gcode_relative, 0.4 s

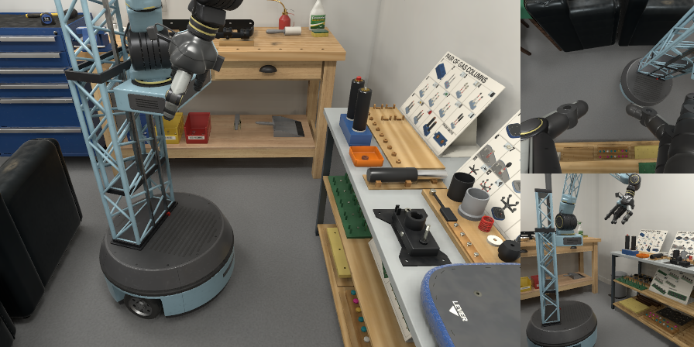R 361 -411 1106, -41 -11 -91, -25 97 0, 62, tips 0 -44 168, 30 125 157, 0 41 170, -30 125 157. Base. Camera 778 -1131 1450, -23 80 -55, 96 28 1

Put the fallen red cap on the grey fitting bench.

G91 G1 X-0.1 Y0.2 Z-35.2 A0.0 B0.0 C0.0 S62.3
